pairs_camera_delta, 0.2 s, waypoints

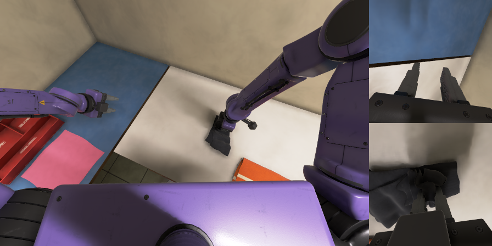R 194 17 720, 2 35 93, 33 -89 33, 20. L -309 -81 642, 24 -11 97, 33 -92 -19, 42. Base. Camera 1460, 0 -44 -90

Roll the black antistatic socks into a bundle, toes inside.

R: position x=-9 y=+24 z=-17 rotation rx=-4.1 ry=-0.9 rz=+0.5 grip=+25 | L: position x=+0 y=+0 z=+0 | base forward=+0 left=+0 turn_left=+0.0
